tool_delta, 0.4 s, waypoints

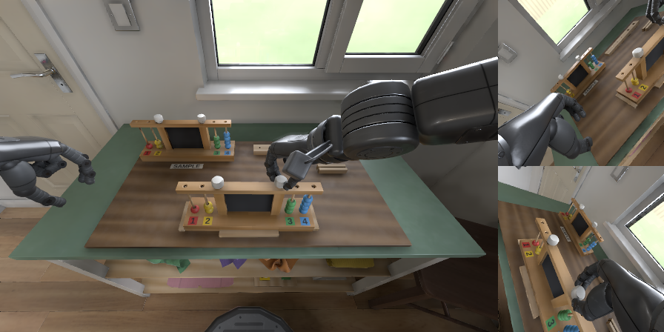R 73 309 254, 0 100 0, -57 0 82, 20, tips 14 29 124, 24 64 125, 6 65 125, -10 43 56, -22 42 51. L -328 267 199, 0 100 0, -26 0 -97, 37, tips 15 -20 124, 24 -72 125, 6 -73 125, -10 -40 66, -22 -39 59. Base. Head 0 37. Camera 491, 0 72 69, 100 0 0

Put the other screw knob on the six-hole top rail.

R500501500500499592485t504515495i499492498m499493497r500500500l500500500 L501500500500500500501t500501499i500501500m500499500r500500500l500499500 B500500500
